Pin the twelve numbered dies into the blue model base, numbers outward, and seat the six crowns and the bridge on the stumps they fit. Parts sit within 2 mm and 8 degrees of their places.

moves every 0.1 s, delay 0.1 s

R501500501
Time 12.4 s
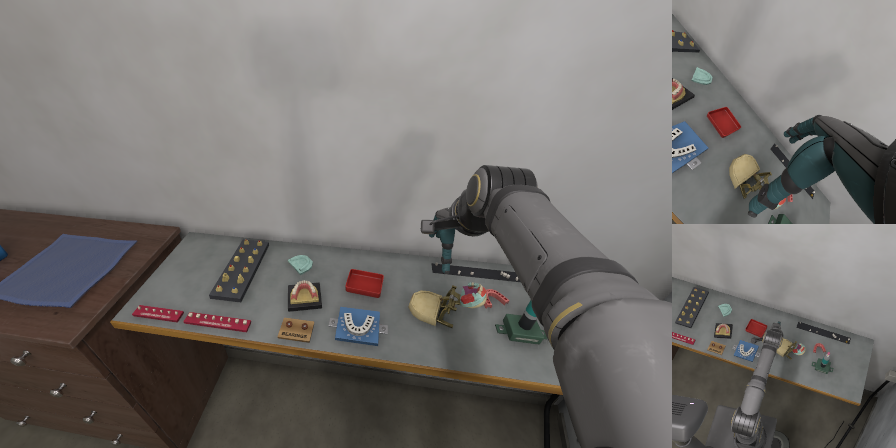C536 R551595358500600500506500600080t513490603i518589604m503590605e543551254 E503537

Rm500499500
Ri498500500m500484499
Ri496500500m500463488
R500500500i496500500m501453468
Ri497500500m502465463
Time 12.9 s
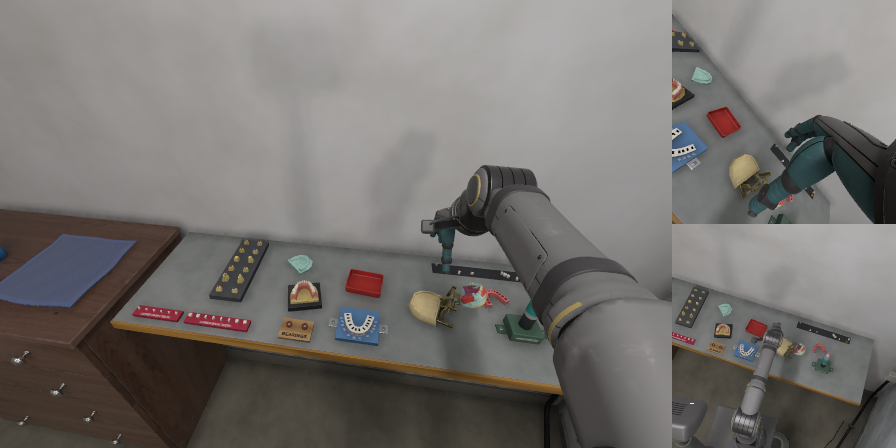C536 R551595358500600500506500600072t513490603i515589604m503561599e543551254 E503537

Rm501485474
hold
Rm500499495
Rm500500496
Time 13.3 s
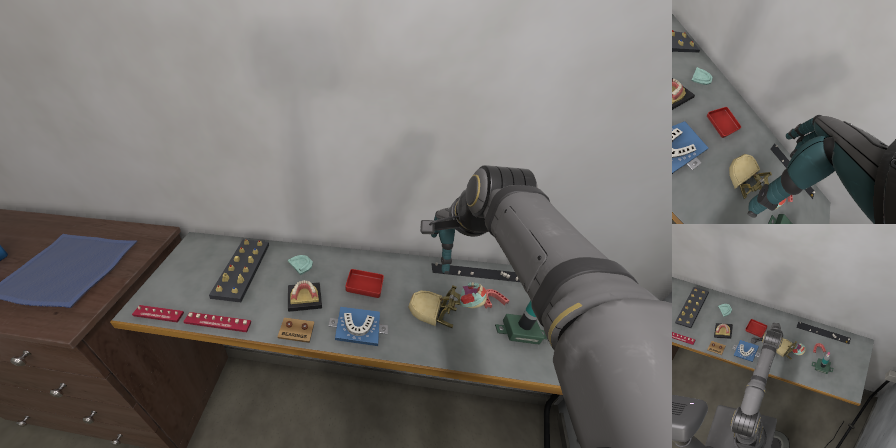C536 R551595358500600500506500600060t513489603i513589604m505537566e543551254 E503537

R501504502t500506501i500495501
R501511505t500511501i500489501
R500526511t500512501i500488501
R500542517t500512500i500487500
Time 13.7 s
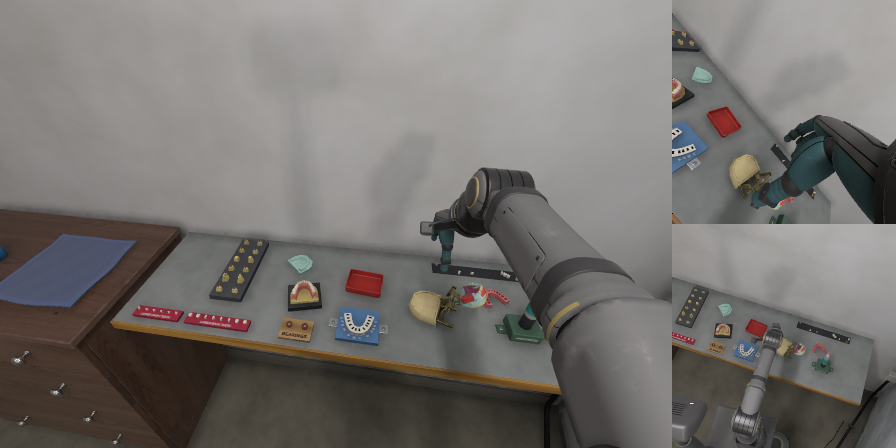C536 R551598359500600500506500600045t513499605i513578605m505537563e543551255 E503537

R499559524t500512500i500487500
R498574528t500512500i500488500
R498579530t500512500i500488500
R498577529t500510500i500493500
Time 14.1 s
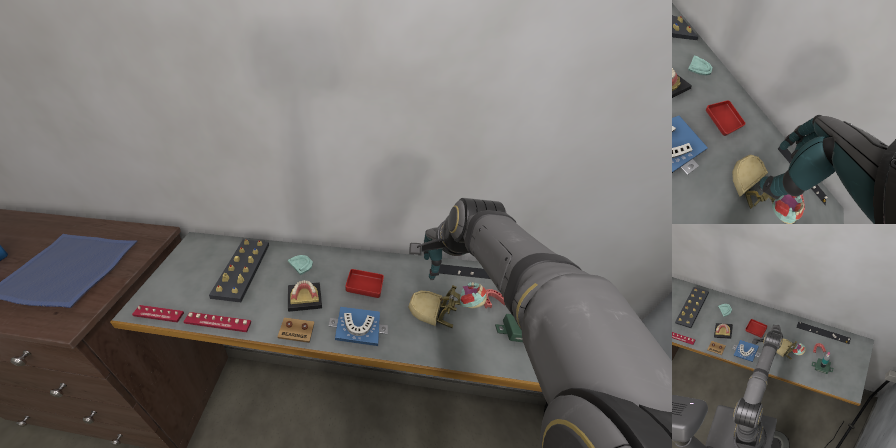C536 R550614366500600500506500600026t513512605i513565605m505537563e543551262 E503537

R499564524t500508500i500495500
R500549518t500501499i500496499
R500531511t501512497i502484496m500500498
Rt500501500i500499500m501500500
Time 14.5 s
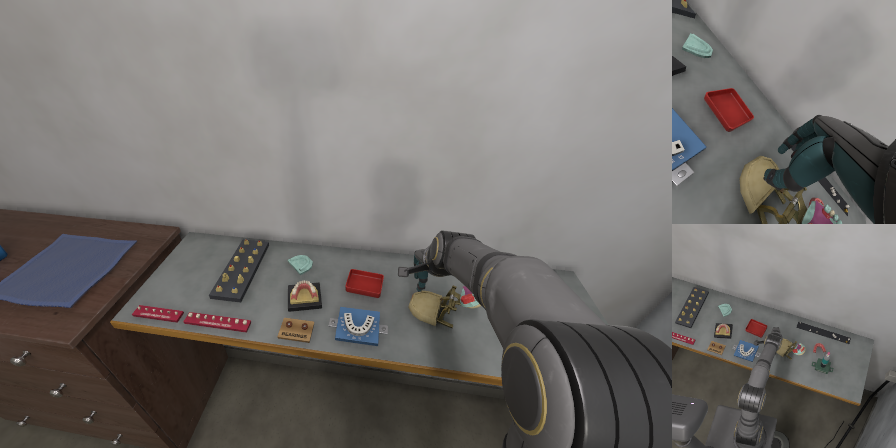C536 R550634373500600500506500600014t513520604i513557605m505537563e544553275 E503537

Rt501511498i501492498m500500499
Rt499497501i498506502m500500501
Rt500505499i500495499m500500499
Rt499495501i499506501m500500501
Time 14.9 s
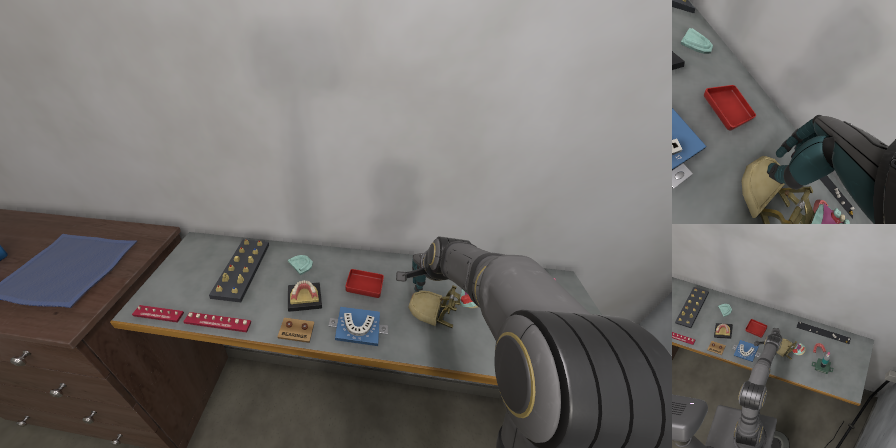C536 R550636374500600500506500600006t513526603i513552605m505537562e544554278 E503537

hold
Ri499505501
hold
B501505500
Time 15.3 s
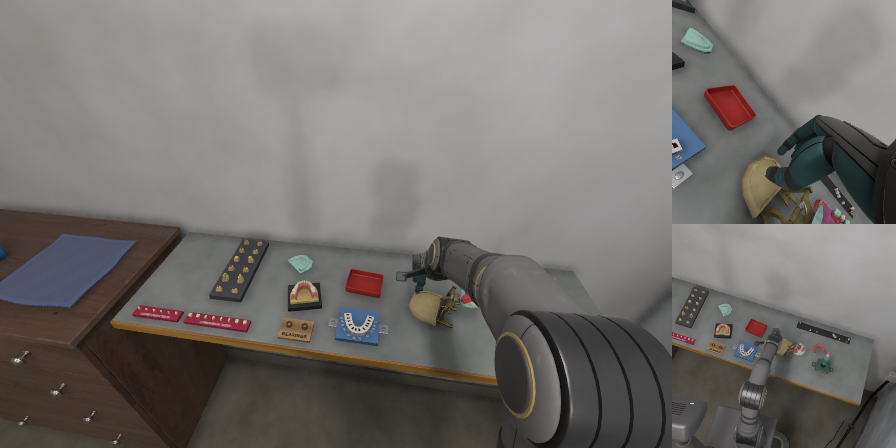C536 R550636374500600500506500600011t513523604i513556605m505537563e544554278 E503537

B504512500
B506522500
B509530500
B511539500
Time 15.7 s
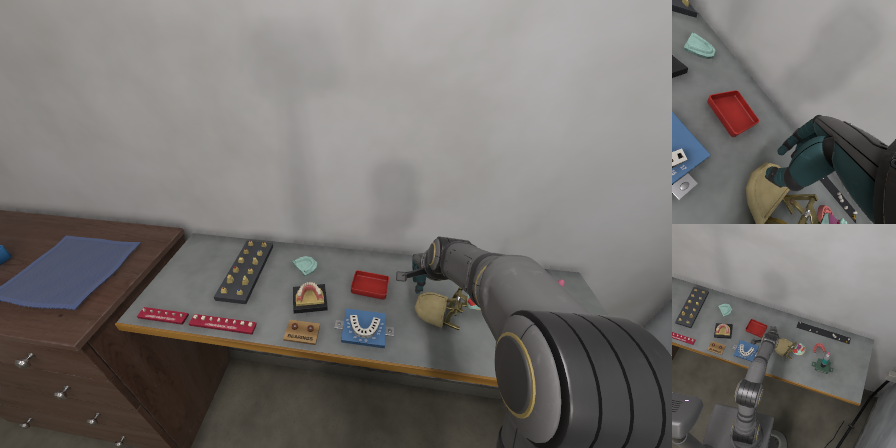C537 R545634370500600500505500600011t512522604i513556605m505537563e541552273 E503537

B513546501
B515553501
B517559501
B519564500
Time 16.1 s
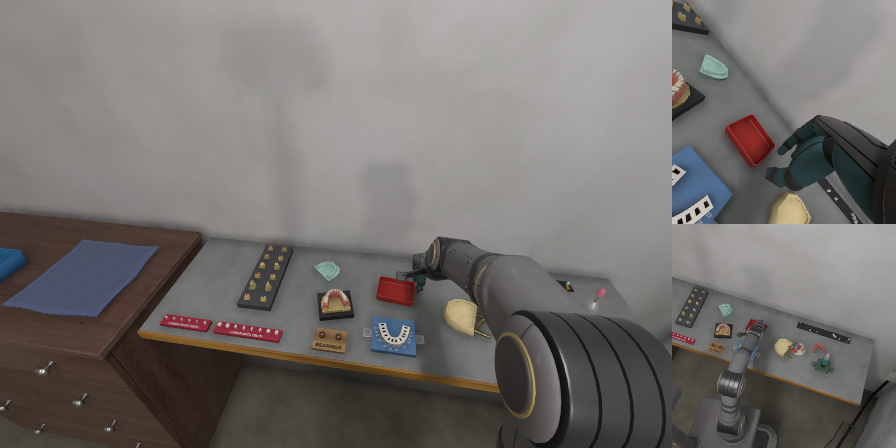C536 R546636376500600500504500600011t512522604i513556605m505537563e546554279 E503537

B520569500
B520572500
B521574501
R500500500 B521575501
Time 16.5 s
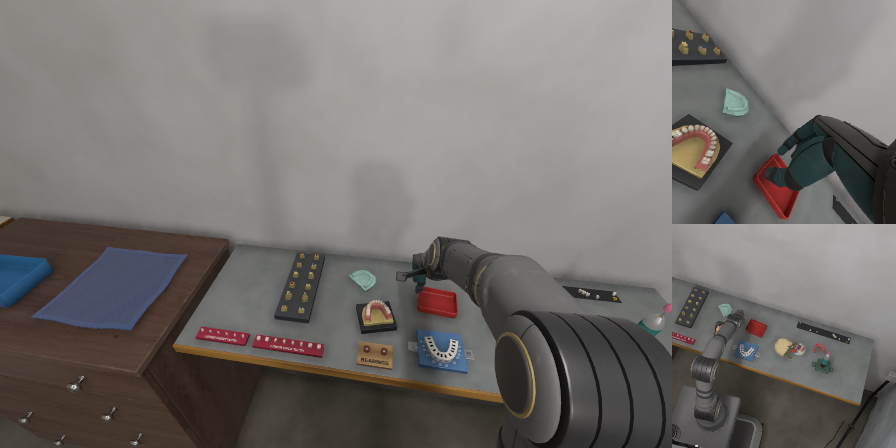C537 R543641372500600500507500600011t512522604i513556605m505537563e540559275 E503537

B522575501
B521573501
B521571501
B519568500
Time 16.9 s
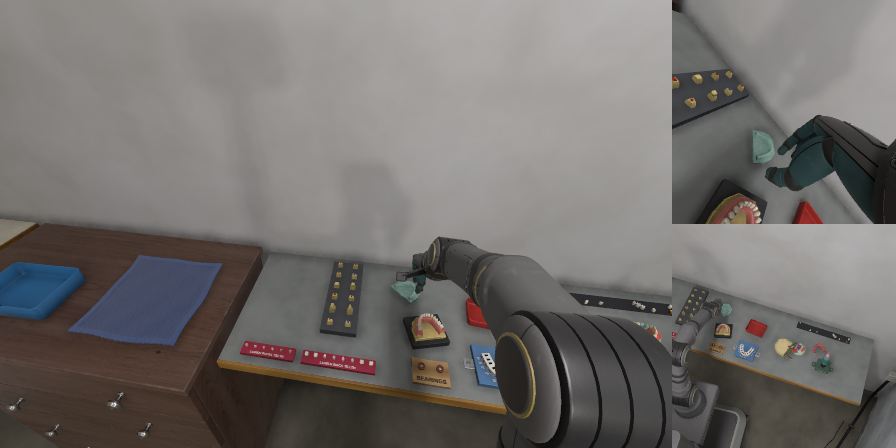C537 R545639373500600500506500600011t512522604i513556605m505537563e542557276 E503537

B518564500
B516558500
B515552501
B513544501
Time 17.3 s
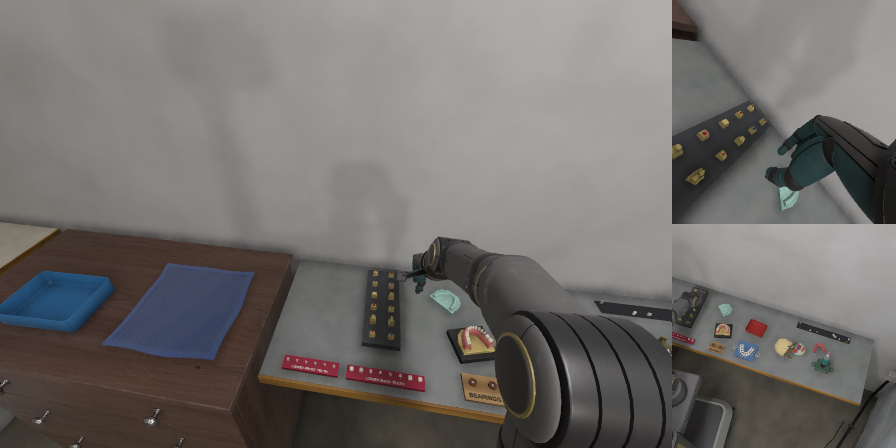C537 R546635373500600500506500600011t512522604i513556605m505537563e543553276 E503537

B511537500
B508529500
B506520500
B503511500
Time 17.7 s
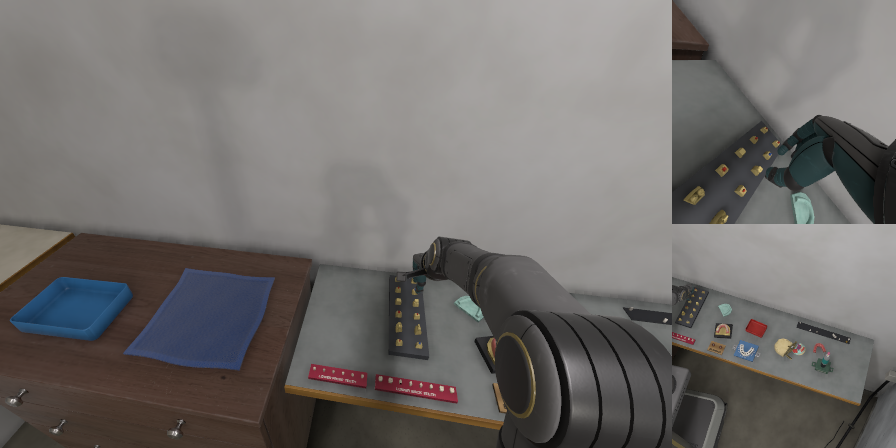C537 R550634372500600500506500600011t512522604i513556605m505537563e546552275 E503537

hold
hold
hold
hold
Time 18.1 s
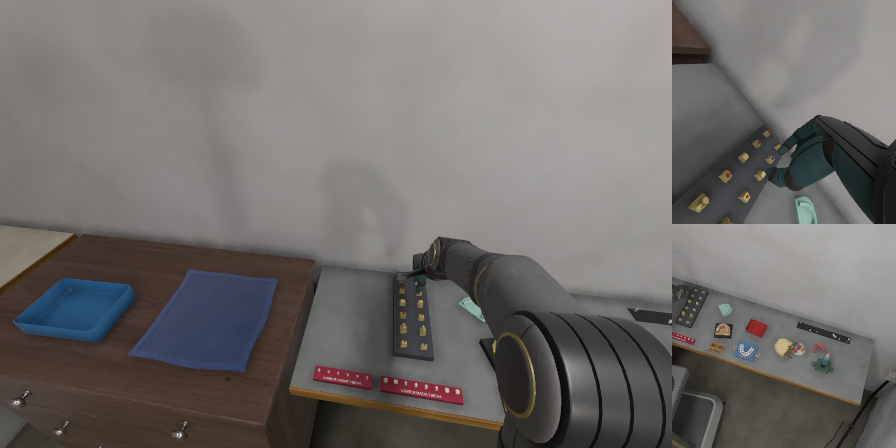C537 R551635374500600500506500600011t512522604i513556605m505537563e545553278 E503537

hold
R501502500
R501509500e500509500
R501518500e500518500
R500526500e500526500
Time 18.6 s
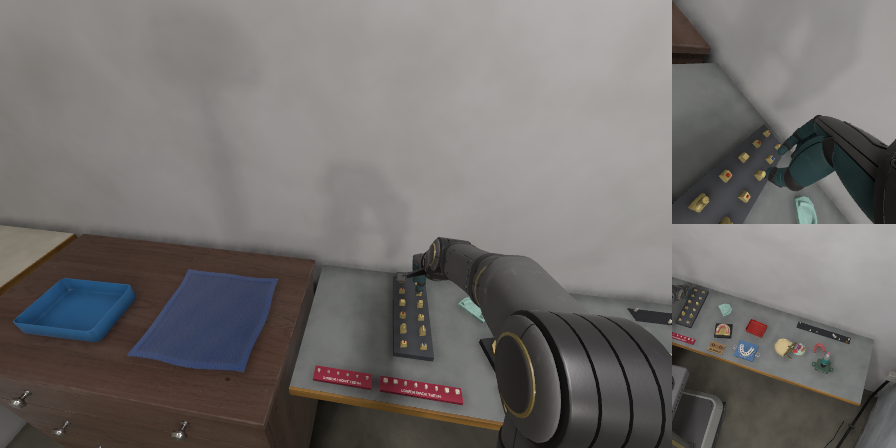C537 R550636374500600500506500600011t512522604i513556605m505537563e545553279 E503537

R500527500e500529499
R500522501e500524499
hold
R501506501
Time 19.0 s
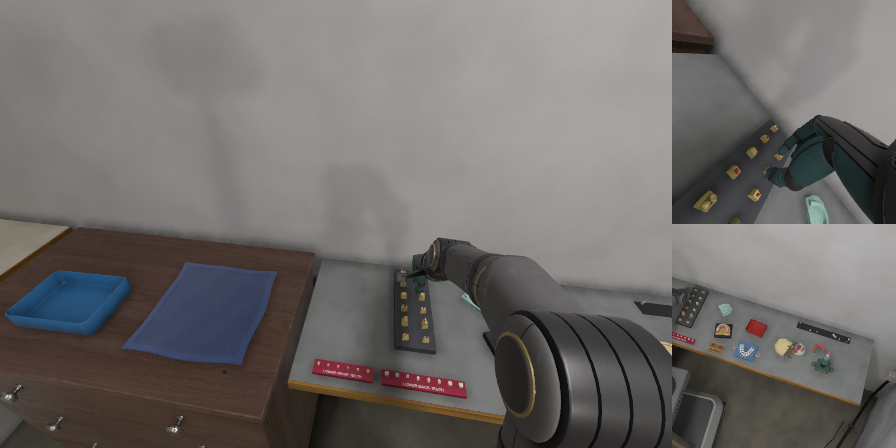C538 R546641370500600500507500600011t512522604i513556605m505537563e540559274 E503537

R501502500
hold
hold
hold
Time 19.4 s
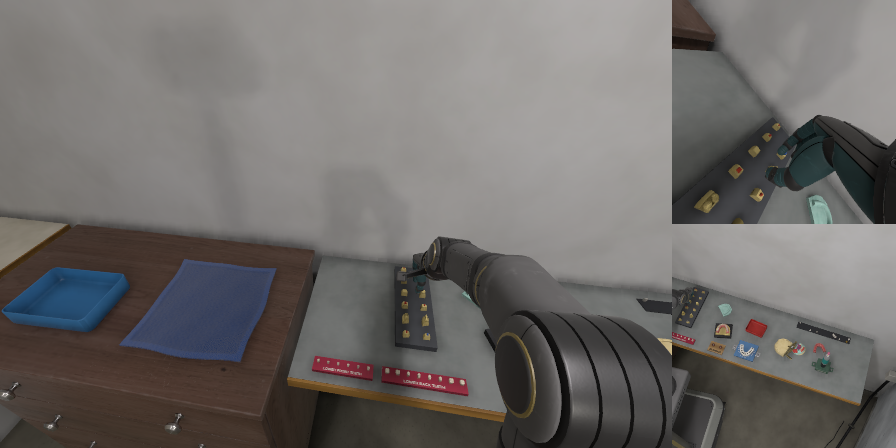C537 R546639373500600500506500600011t512522604i513556605m505537563e541557277 E503537

E496501
E477506
E446514
E411522
E384529
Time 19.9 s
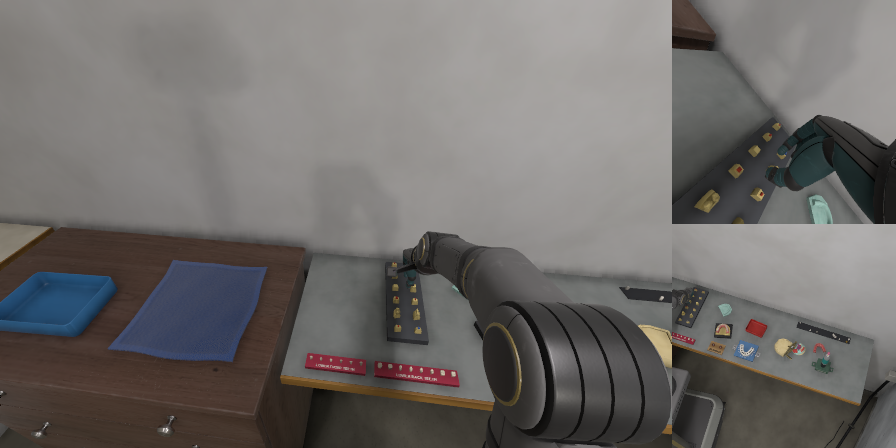C538 R541639375500600500502500600011t512522604i513556605m505537563e539557279 E497538

E372532
E380530
E406524
E442515
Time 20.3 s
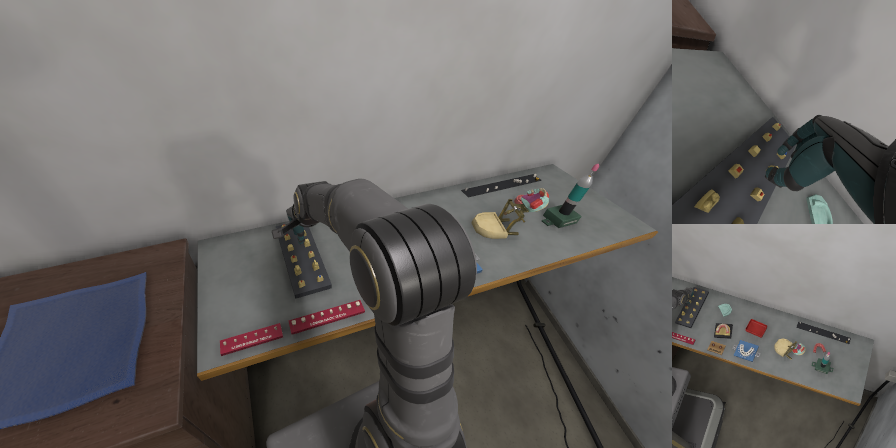C543 R475634378500600500459500591011t512522604i513556605m505537563e515552290 E473545

hold
hold
hold
hold
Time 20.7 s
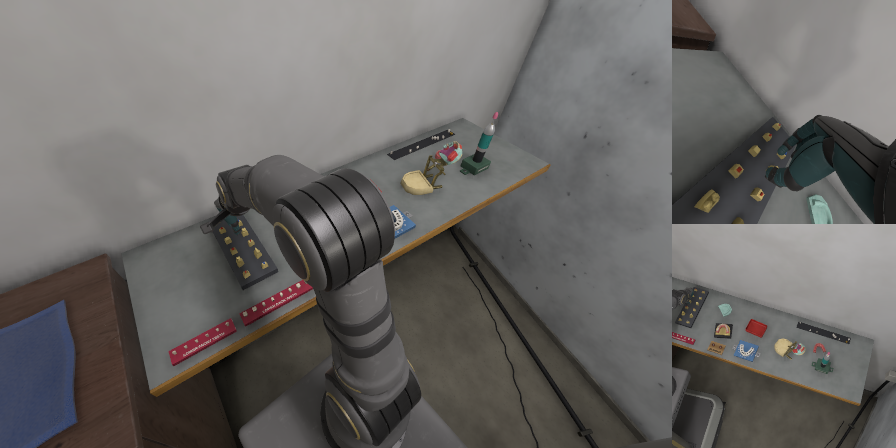C547 R441632370500600500438500578011t512522604i513556605m505537563e501550294 E461548

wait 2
R500496500
R501493501
R504487502501498501500
R510483504503495502500
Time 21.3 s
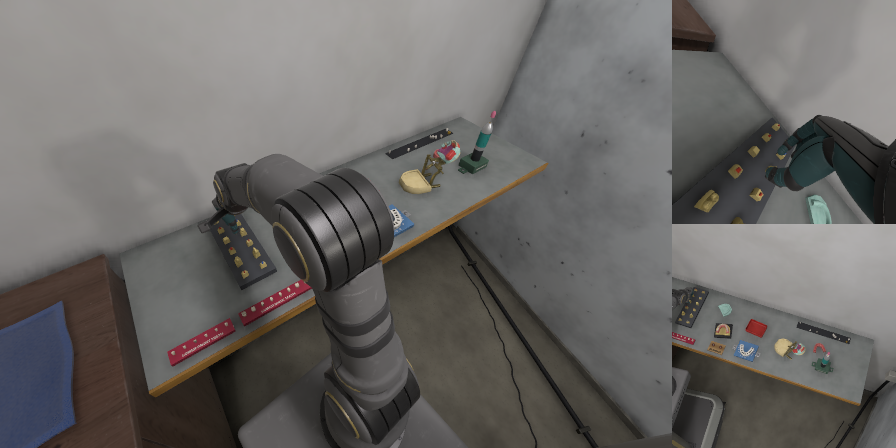C548 R440630369500600500437500578011t512522604i513556605m505537563e501549294 E461548

R519484506505489505500
R528486509507483508500
R533492512509478511500
R534496514510475513500
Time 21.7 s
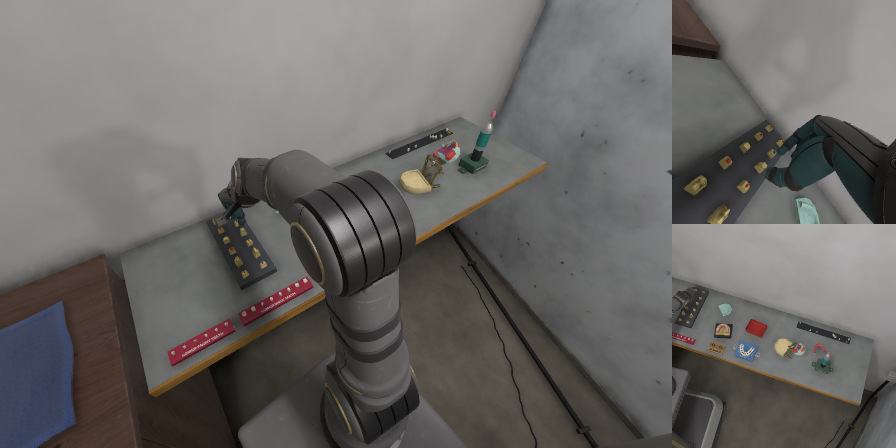C548 R446626371495600504429493570011t512522604i513556605m505537563e505548292 E461548

R533500516511473515500
R529501518512470518500
R526503521512466522500e513514544
R517504522511463526500
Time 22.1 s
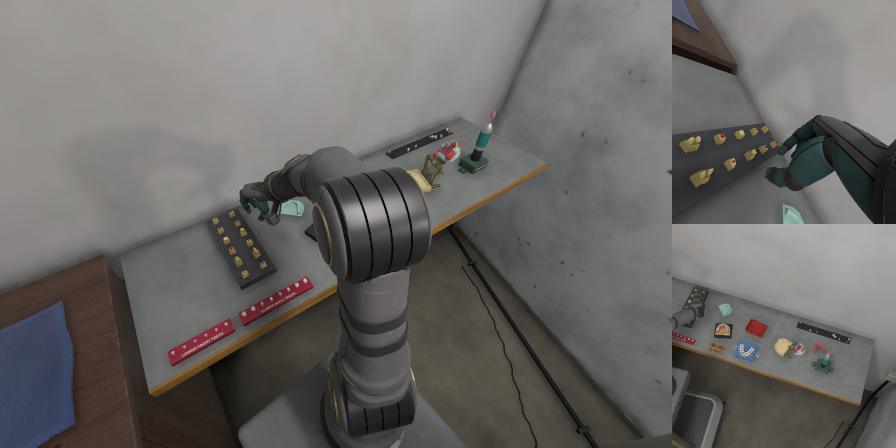C548 R455626375477597510415475546011t512522604i513556605m505537563e509549295 E461548

R506506522509460528500
R491507521506459530500
R477508519502458530500
R465509517499460528500
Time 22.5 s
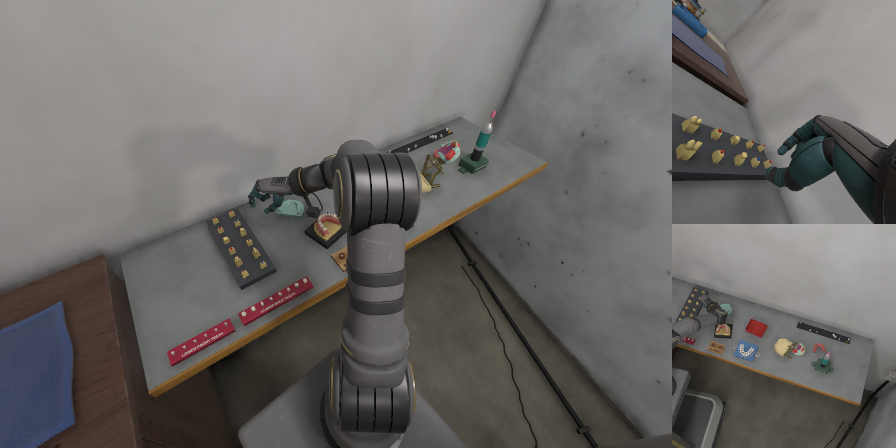C548 R449631385444583500417444501011t512522604i513556605m505537563e508565323 E461548

R459510514496463525500
R460509510496470520500
R467508507496478515500
R477505504497487510500
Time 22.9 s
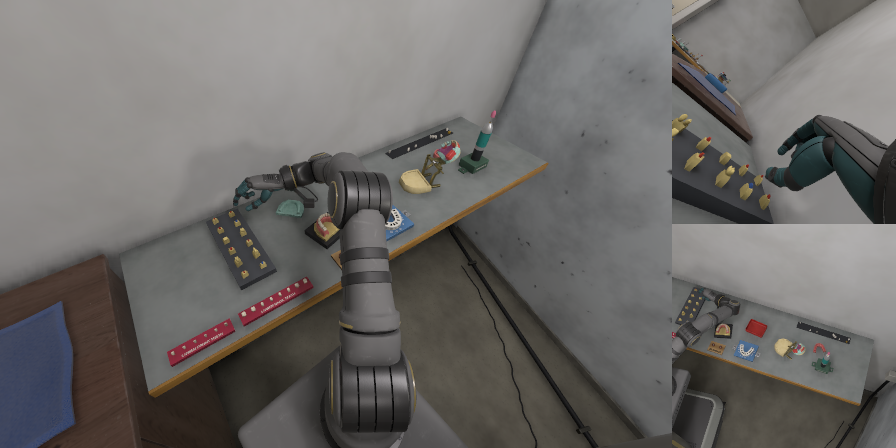C548 R438633388432569477434428479011t512522604i513556605m505537563e506583338 E461548

hold
hold
hold
R500499501500500500500
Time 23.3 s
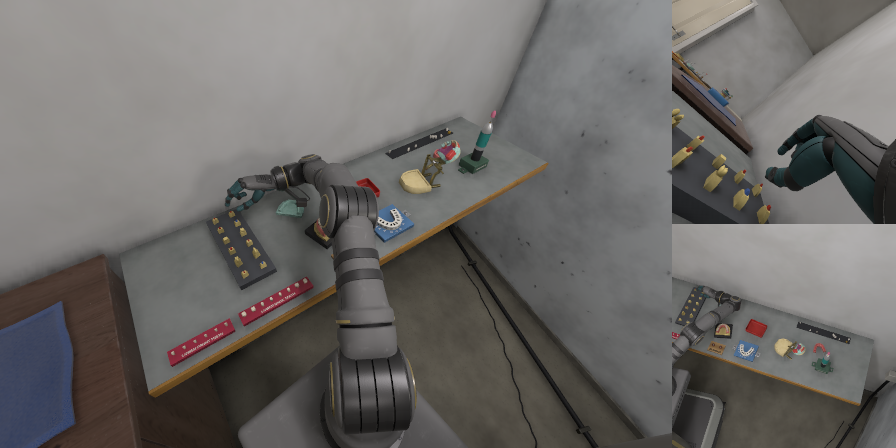C548 R433634388429564470441423475011t512522604i513556605m505537563e502594343 E461548

hold
hold
R500500500
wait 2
R503499499501503497500
R506499498502507493500
R512498496504514486500
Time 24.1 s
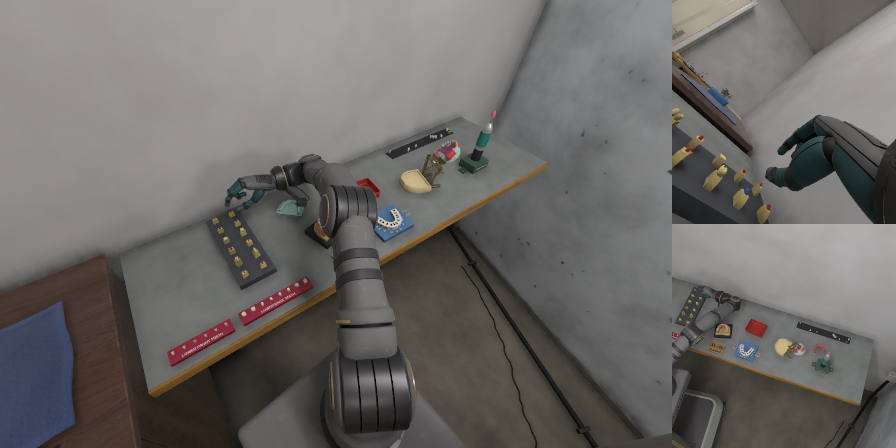C548 R434634389430565471440424476011t512522604i513556605m505537563e502594343 E461548

R517497494505521480500
R522497492504528473500
R527497491502534468500
R528498490498539466500
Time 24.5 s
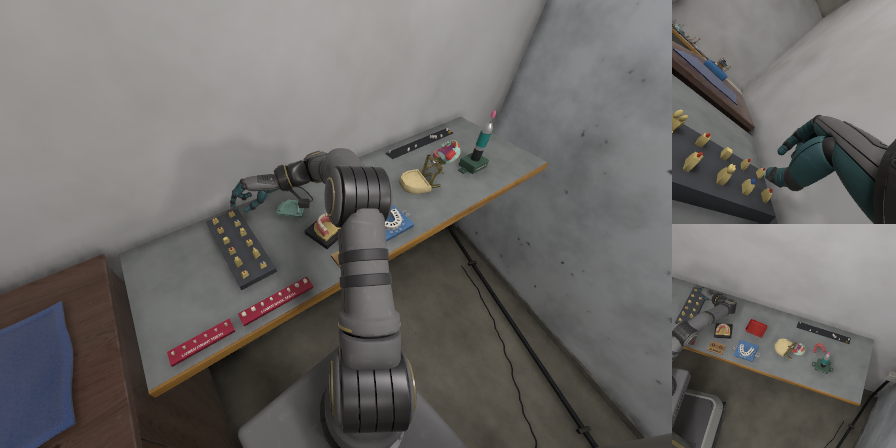C548 R439633388440579488422439488011t512522604i513556605m505537563e505578335 E461548

R528498489494542466500
R526499488490545470500
R524499488488547473500
R521499488486549479500
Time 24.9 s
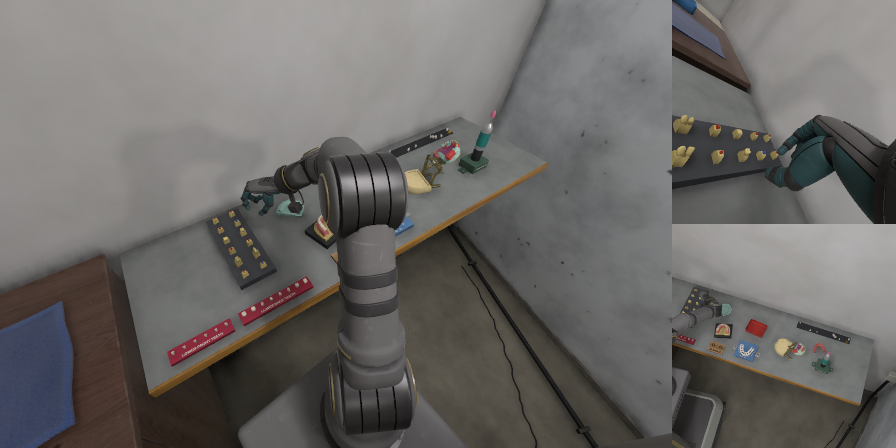C548 R453631382469595502409470529011t512522604i513556605m505537563e509556313 E461548

R518499489486550483500
R515499489487550489500
R512500488488549493500
R508500488492545498500
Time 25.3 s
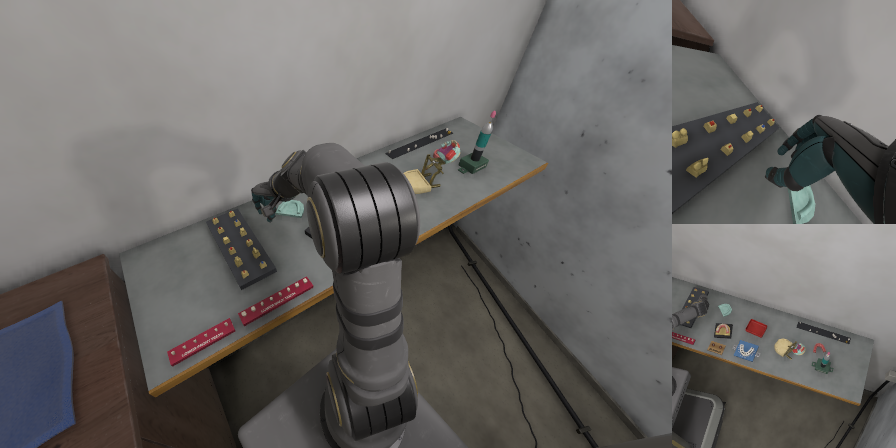C548 R459631378488599498433493574011t512522604i513556605m505537563e507550298 E461548

R505500489495540501500
R502500490498536502500
R500500490499533503500
R499501490501532503500
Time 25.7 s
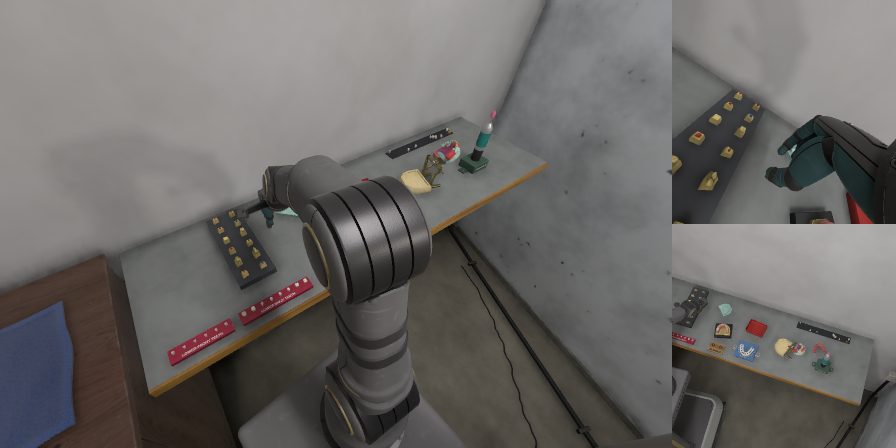C548 R461631373486599498473499596011t512522604i513556605m505537563e508547289 E461548

R498501490503530503500
R497501490505530503500
R496501489507531502500
R492501486511537501500
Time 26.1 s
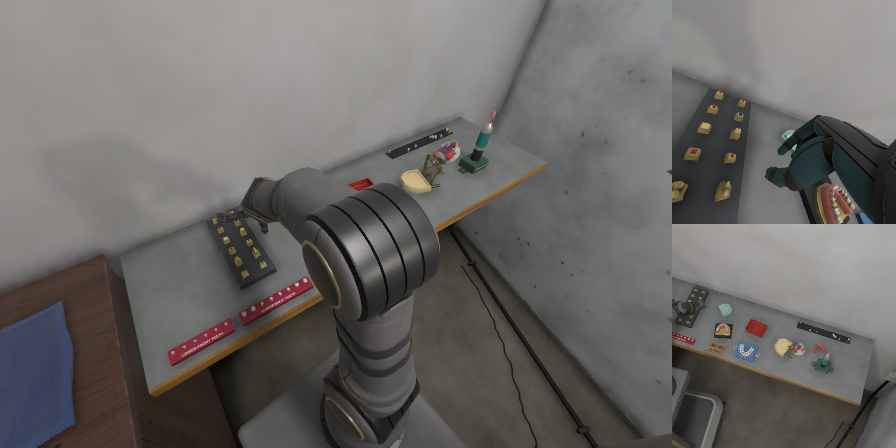C548 R460632370484599505505496600011t512522604i513556605m505537563e508547286 E461548

R488501483515542500500e476503500
R482500480521546497500
R477500478525548494500
R473500477527548489500
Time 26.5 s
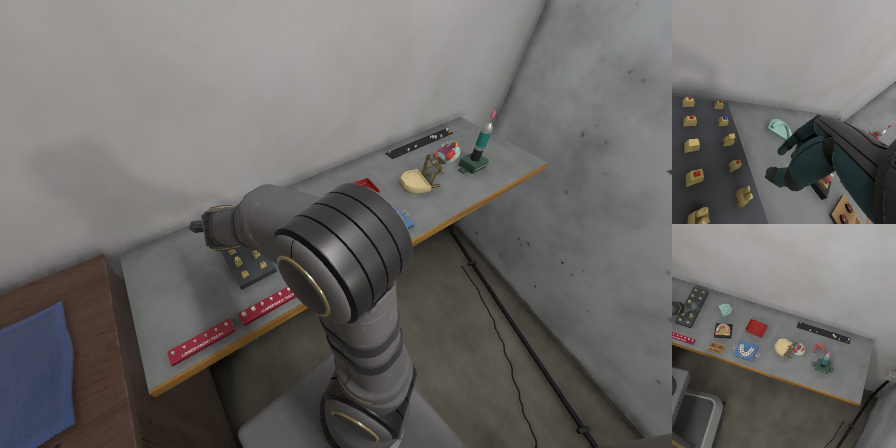C548 R457633366491597523541483589011t512522604i513556605m505537563e503548286 E461548

R470502476527546484500
R470504477524541481500
R473505479520535480500
R479505483514527483500
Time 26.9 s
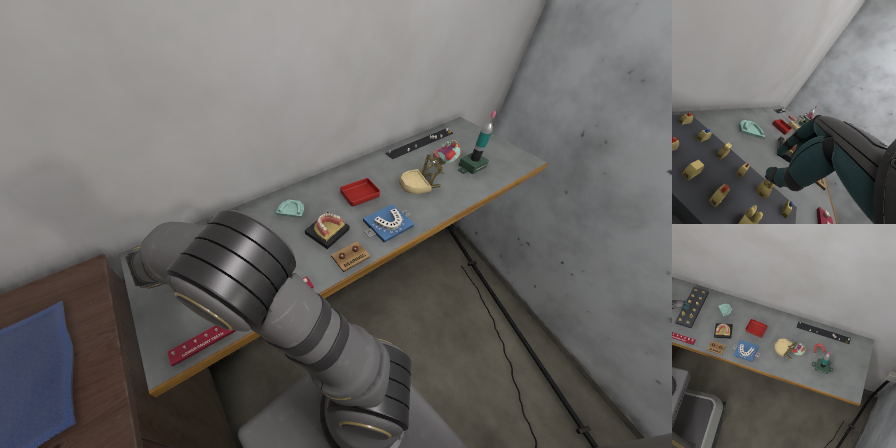C548 R449632360522586546571453553011t512522604i513556605m505537563e479557288 E461548

R486504488509519487500
R492502494
hold
R499500500501502499500
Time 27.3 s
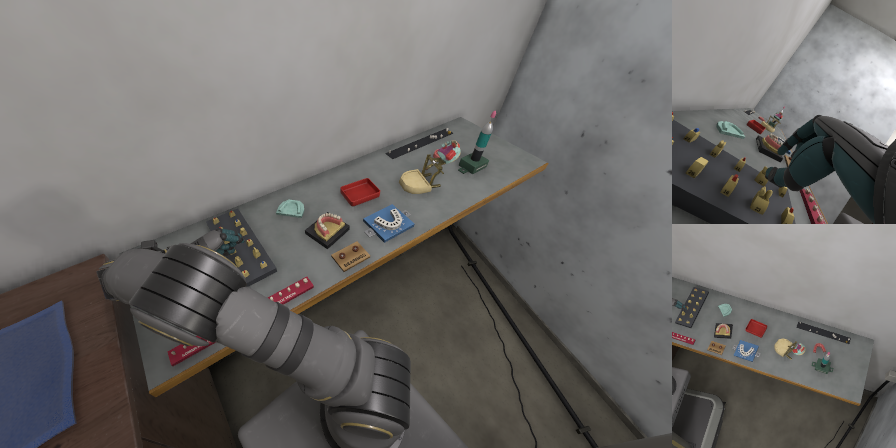C548 R445633356543577548572439533011t512522604i513556605m505537563e464570290 E461548

hold
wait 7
R501499501
R502499502
hold
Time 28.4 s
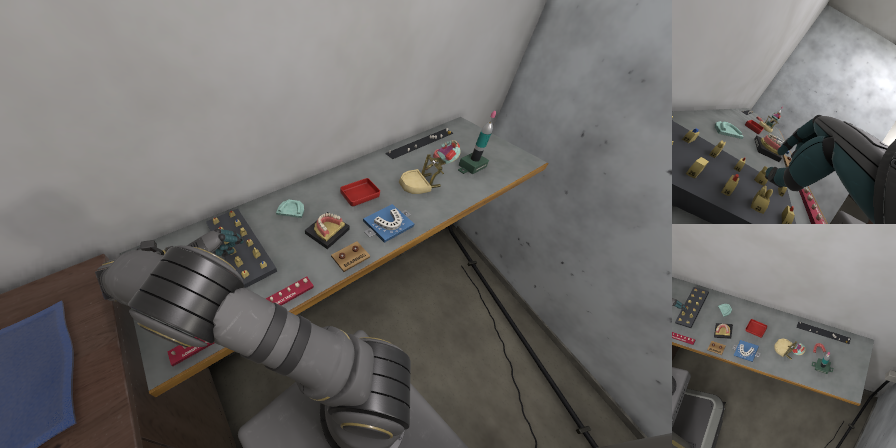C548 R445633356544576548572438532011t512522604i513556605m505537563e463571290 E461548

hold
hold
hold
R500499505497500503500
R500498511492500506500
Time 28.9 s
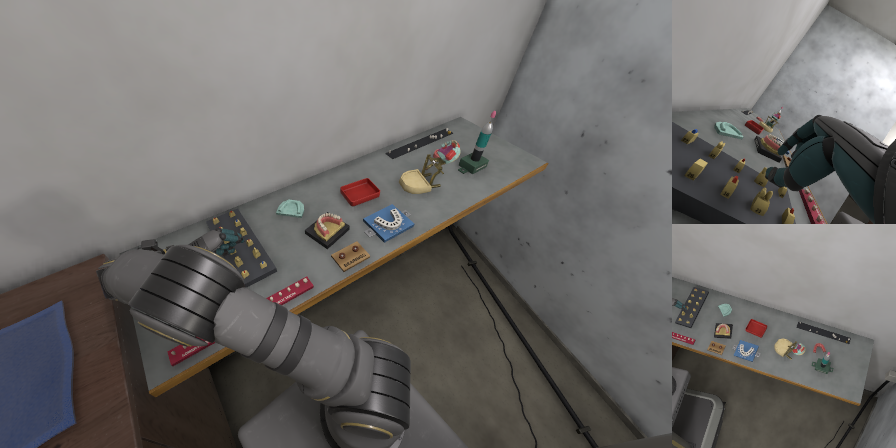C548 R445633356544576548572438532011t512522604i513556605m505537563e464571290 E461548

R500497522484501512500
R500497533476501517500
R499498543467500522500
R499500549462498524500
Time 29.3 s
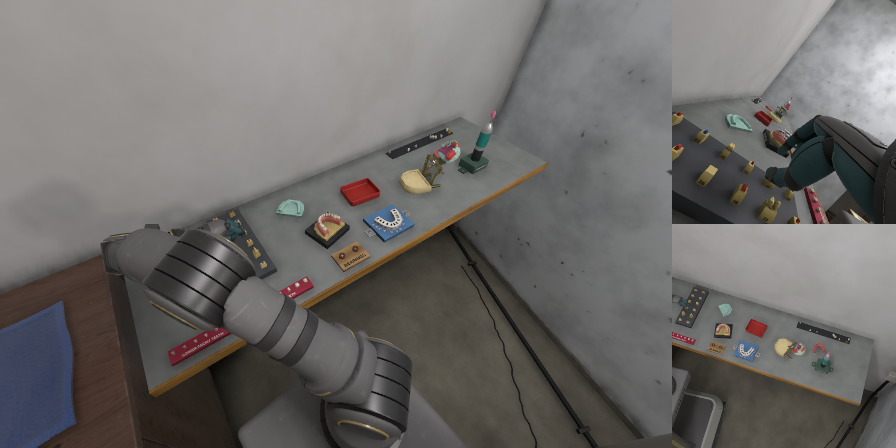C548 R445633362535588534579453540011t512522604i513556605m505537563e466569294 E461548

R499503547463496523500
R499506540469495519500
R499508527478495513500
R500508516487497508500
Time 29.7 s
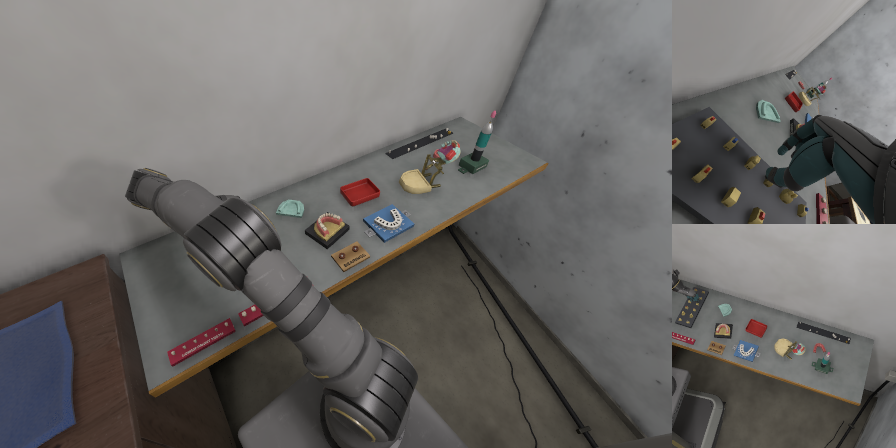C548 R443635374513599499584490553011t512522604i513556605m505537563e472569306 E461548

hold
R501503503
hold
R500500501
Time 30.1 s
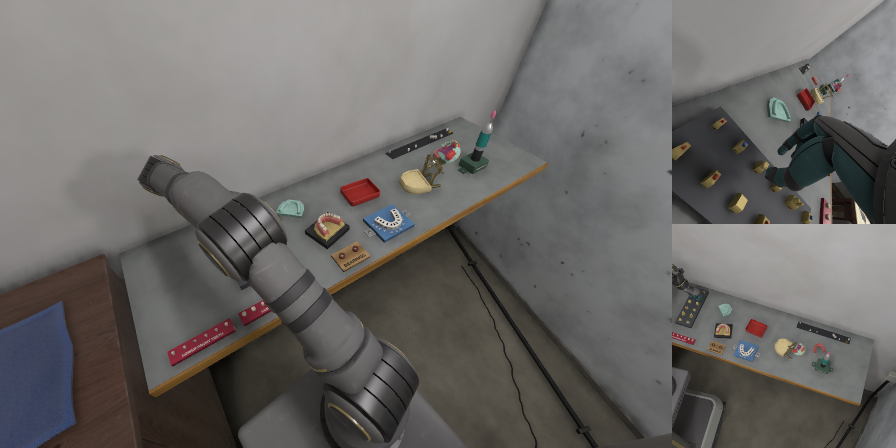C548 R443636377508599491583498555011t512522604i513556605m505537563e473571310 E461548

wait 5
R500503500
R500507500
R500515499
R500520499500499500500
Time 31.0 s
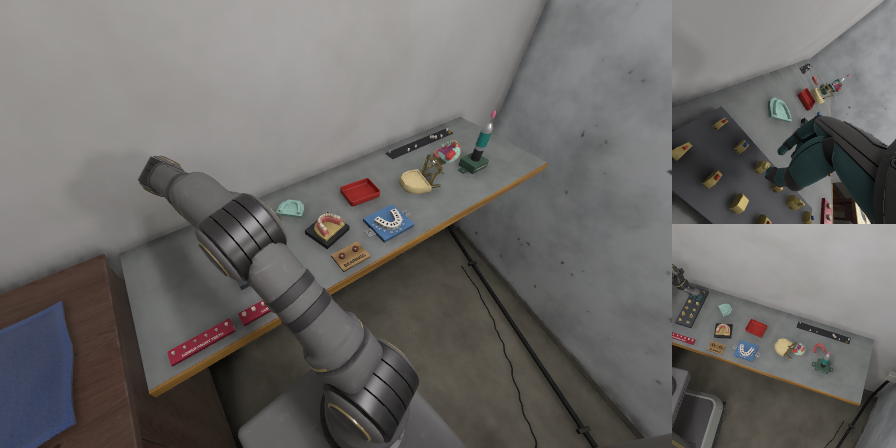C548 R443638377508599491583498555011t512522604i513556605m505537563e473572310 E461548

R500521500
R500517500
R500511500
hold
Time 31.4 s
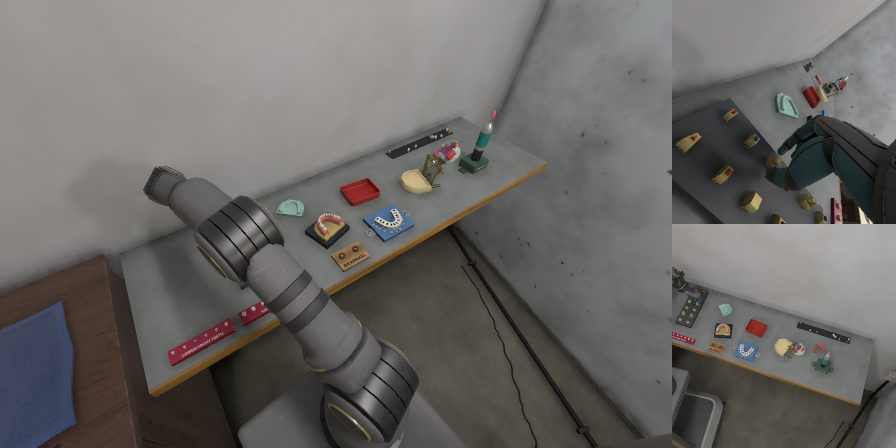C548 R443644377508599491583498556011t512522604i513556605m505537563e472573311 E461548

hold
hold
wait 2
Rt500504500i500496500
hold
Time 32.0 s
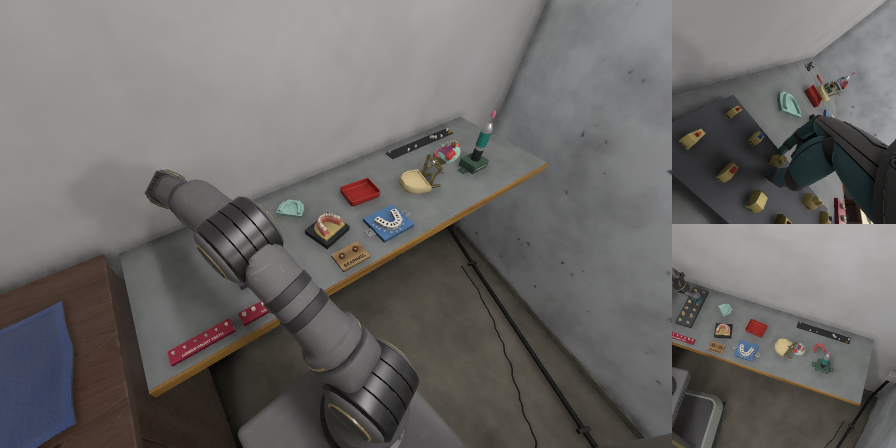C548 R443644376508599491583498556011t513522604i513556605m505537563e472574311 E461548

Rt500504500i500495500
Rt500504500i500495500
Rt500504500i500495500
Rt501500500i500498500
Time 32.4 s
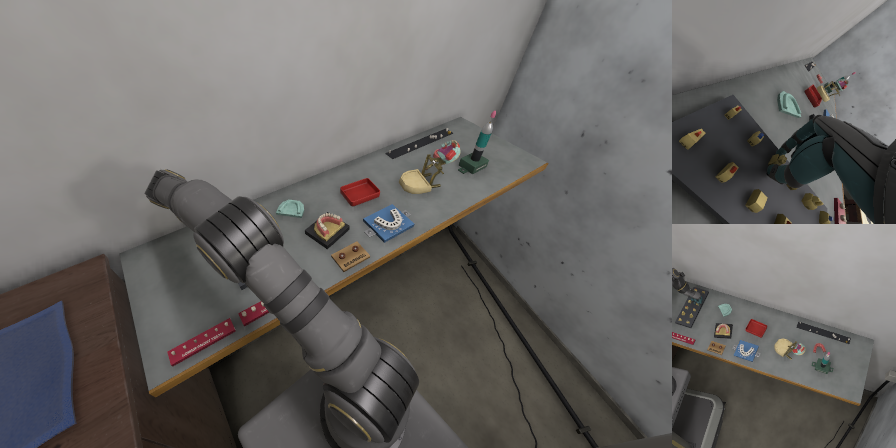C548 R443644376508599491583498556005t512526605i513551606m505537563e472573311 E461548

Rt501504499i501496499m500500499
Rt501508498i501492497m500500497
hold
Rt501509497i501492497m500500497
Rt501509498m500500497
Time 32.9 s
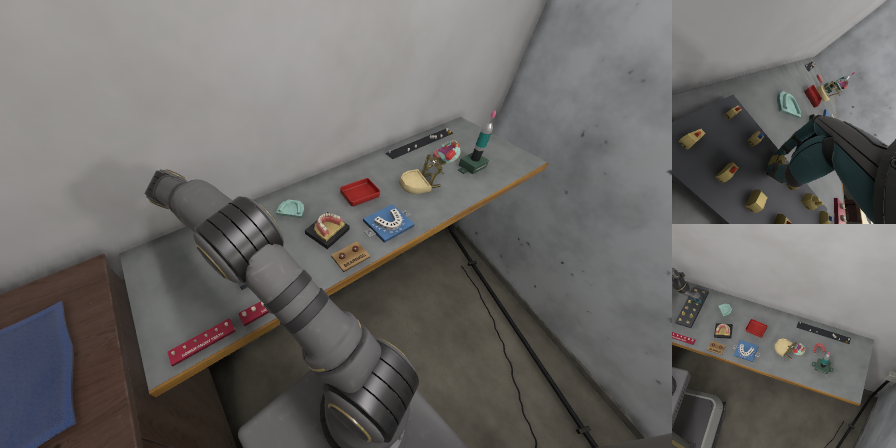C548 R443644376508599491583498556004t513526604i513549605m505537560e472573311 E461548

hold
Rm500500497
hold
hold
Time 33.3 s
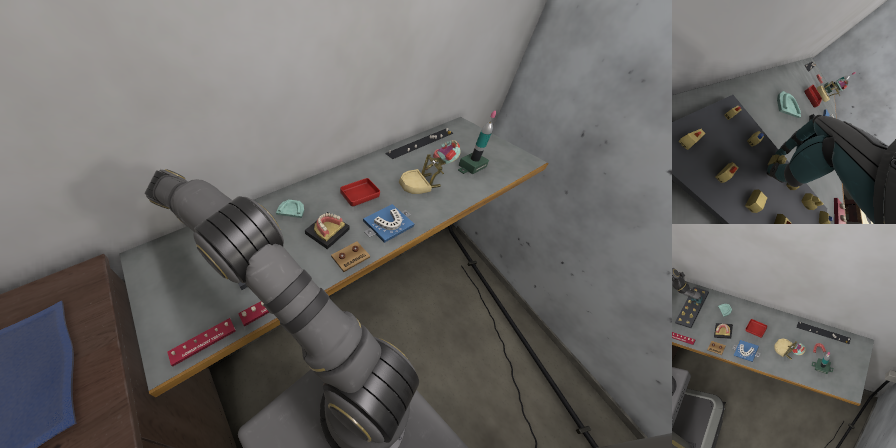C548 R443644376508599491583498556003t513527605i513549605m505537557e472573311 E461548

R501497501m500500498
R501494501
R501486501
R502478501500499500500m500500498
R506467504500495500500
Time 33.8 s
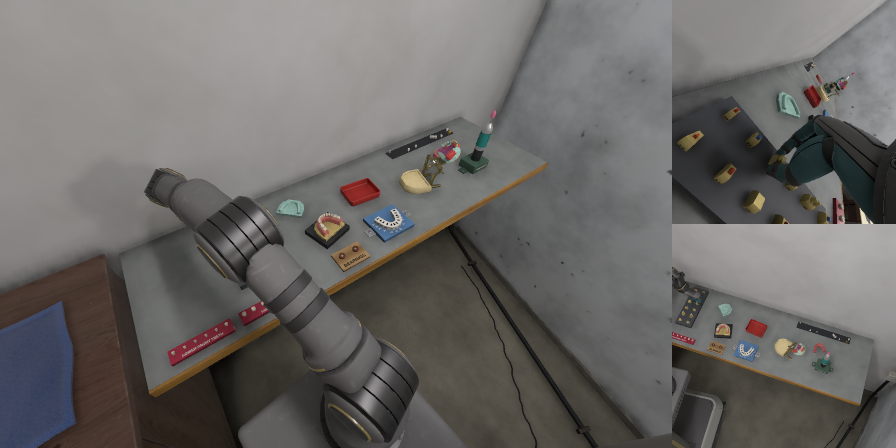C548 R443643376508599491583498556003t513527605i513549605m505537555e472573311 E461548

R513458508500488500500
R524450514500478500500
R535444520500469500500
R545442524500460500500
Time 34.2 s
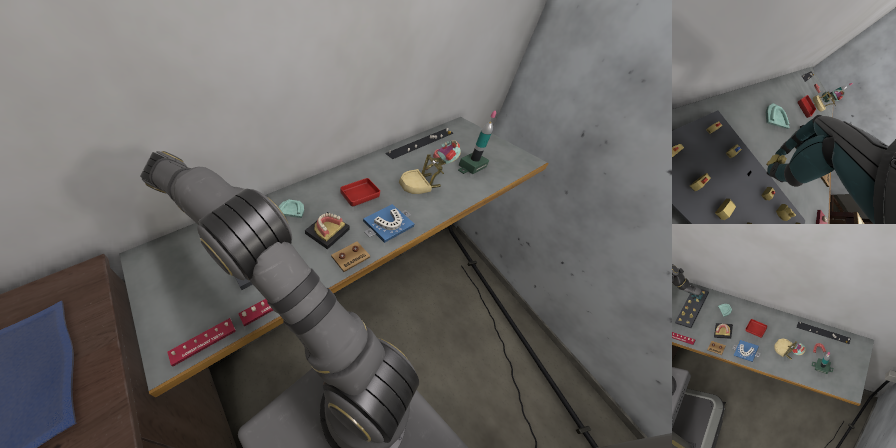C548 R446632378509599492577498563003t513527605i513549605m505537553e476567308 E461548

R552441527500453500500
R557446526500449499500
R560451525500446499500
R562459523500445499500
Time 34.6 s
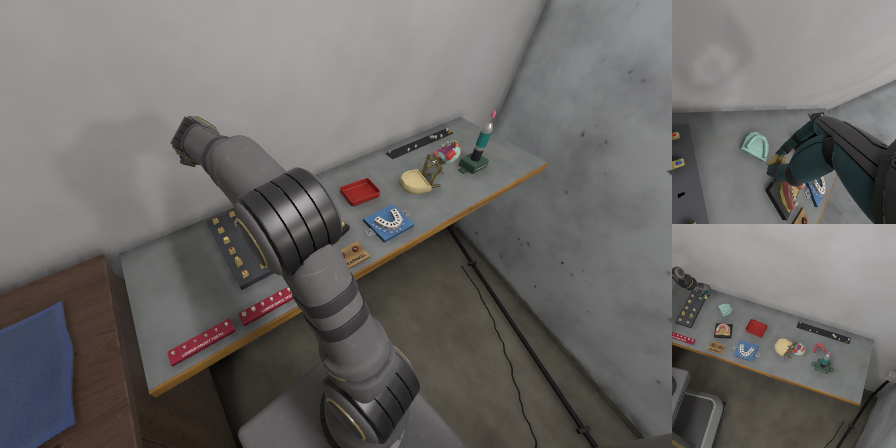C548 R462613387511599497536499593003t513527605i513549605m505537553e497552298 E461548

R563466521500445500500
R563475519501446500500
R562482517501447500500
R563491515502447500500
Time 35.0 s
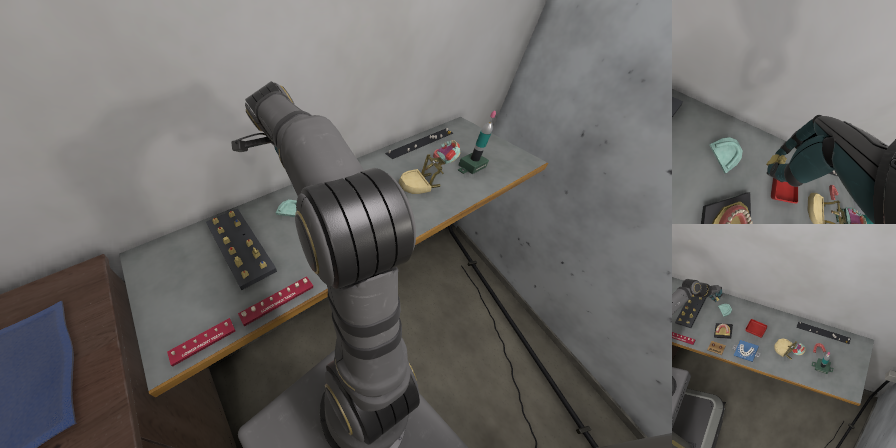C548 R481603393511599502479500598003t513527605i513549605m505537553e508548293 E461548

R564498514502446500500
R565507512502445501500
R565514510502444501500
R566524506502443502500
